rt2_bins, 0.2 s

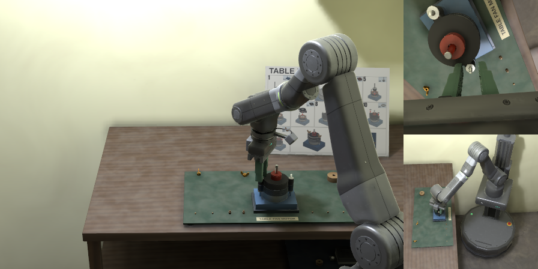R 442 -332 965, 1 -1 -100, 9 100 -1, 23. Camera 20 1298 1965, 31 -83 -46, -94 -35 0

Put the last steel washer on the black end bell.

0 128 128 128 129 129 128 190
